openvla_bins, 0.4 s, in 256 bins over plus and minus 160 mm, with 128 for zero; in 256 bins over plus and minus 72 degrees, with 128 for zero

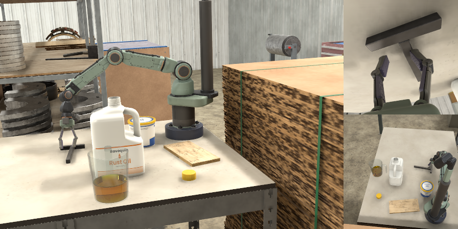R -423 124 1721, 7 99 -14, 100 -7 3, 43. Camera 1518, -4 -97 -24

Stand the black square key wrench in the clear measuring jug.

138 127 130 128 128 128 125
